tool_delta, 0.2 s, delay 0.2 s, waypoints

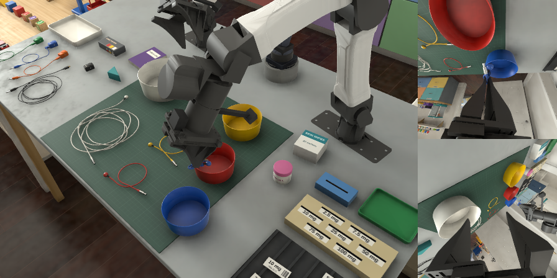R -87 557 944, 0 64 -77, 68 -56 -47, 75. L -65 579 510, -45 87 -21, 40 -1 -92, 4. Camera 689, -5 71 70, 100 7 0

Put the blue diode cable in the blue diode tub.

L471536535496499493496
